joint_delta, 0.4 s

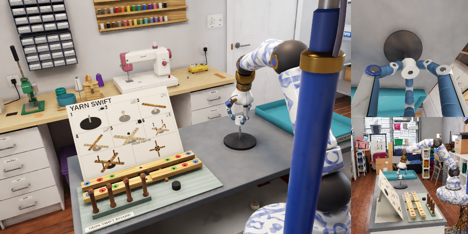R joints -8 25 -10 88 5 56 -4, 599 1 119, 20 0 -98, 98 0 20, 34, tips 0 -25 146, 22 12 146, -22 12 146. Torso joints 466. Base. Camera -421 426 641, 90 -13 -42, -18 -98 -8

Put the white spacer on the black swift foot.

R508508505524510471489485t500514494i483491492m517491492 B500500500
